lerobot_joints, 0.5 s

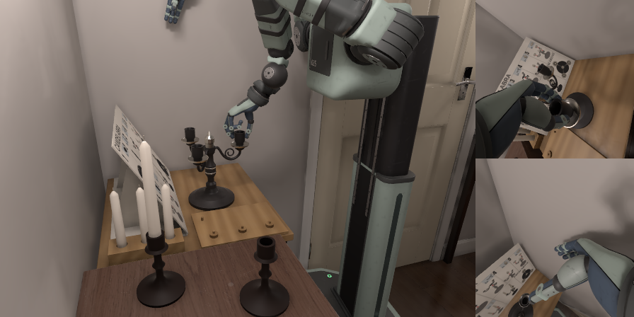R joints 170 -1 14 95 38 -50 67, 516 -208 539, 32 34 -89, 20 -94 -28, 81, tips 13 -10 103, 18 89 104, 3 90 105, -11 90 102. L joints 121 -14 60 129 60 31 29, 341 -51 204, 0 0 -100, -93 36 0, 28, tips 12 -20 105, 20 -59 105, 5 -60 106, -8 -34 56. Torso joints 806. Base. Camera 515 884 515, -16 -91 -38, -98 18 -1
{"right_j1.pos": 170.3, "right_j2.pos": -1.3, "right_j3.pos": 14.0, "right_j4.pos": 95.2, "right_j5.pos": 38.0, "right_j6.pos": -50.1, "right_j7.pos": 67.4, "right_grip.pos": 100, "right_thumb_x.pos": 12.5, "right_thumb_y.pos": -10.4, "right_thumb_z.pos": 103.3, "right_index_x.pos": 17.8, "right_index_y.pos": 89.0, "right_index_z.pos": 104.3, "right_middle_x.pos": 3.3, "right_middle_y.pos": 89.6, "right_middle_z.pos": 105.3, "right_ring_x.pos": -10.6, "right_ring_y.pos": 89.9, "right_ring_z.pos": 102.2, "left_j1.pos": 121.2, "left_j2.pos": -14.1, "left_j3.pos": 60.0, "left_j4.pos": 129.2, "left_j5.pos": 59.9, "left_j6.pos": 30.6, "left_j7.pos": 29.4, "left_grip.pos": 34, "left_thumb_x.pos": 12.2, "left_thumb_y.pos": -19.5, "left_thumb_z.pos": 104.8, "left_index_x.pos": 20.3, "left_index_y.pos": -59.5, "left_index_z.pos": 105.4, "left_middle_x.pos": 5.2, "left_middle_y.pos": -60.3, "left_middle_z.pos": 105.8, "left_ring_x.pos": -8.1, "left_ring_y.pos": -33.6, "left_ring_z.pos": 55.8, "t1.pos": 805.7, "forward.pos": 0.0, "left.pos": 0.0, "turn_left.pos": 0.0}

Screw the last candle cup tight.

{"right_j1.pos": 170.3, "right_j2.pos": -1.4, "right_j3.pos": 13.9, "right_j4.pos": 94.9, "right_j5.pos": 38.0, "right_j6.pos": -50.3, "right_j7.pos": 67.3, "right_grip.pos": 100, "right_thumb_x.pos": 12.5, "right_thumb_y.pos": -10.3, "right_thumb_z.pos": 103.3, "right_index_x.pos": 17.8, "right_index_y.pos": 89.0, "right_index_z.pos": 104.3, "right_middle_x.pos": 3.3, "right_middle_y.pos": 89.6, "right_middle_z.pos": 105.3, "right_ring_x.pos": -10.6, "right_ring_y.pos": 89.9, "right_ring_z.pos": 102.2, "left_j1.pos": 122.7, "left_j2.pos": 0.5, "left_j3.pos": 48.5, "left_j4.pos": 130.0, "left_j5.pos": 23.7, "left_j6.pos": 29.8, "left_j7.pos": -27.4, "left_grip.pos": 13, "left_thumb_x.pos": 14.3, "left_thumb_y.pos": -33.6, "left_thumb_z.pos": 100.7, "left_index_x.pos": 18.9, "left_index_y.pos": -51.6, "left_index_z.pos": 104.1, "left_middle_x.pos": 5.2, "left_middle_y.pos": -53.0, "left_middle_z.pos": 102.5, "left_ring_x.pos": -8.1, "left_ring_y.pos": -33.6, "left_ring_z.pos": 52.4, "t1.pos": 804.8, "forward.pos": 0.0, "left.pos": 0.0, "turn_left.pos": 0.0}
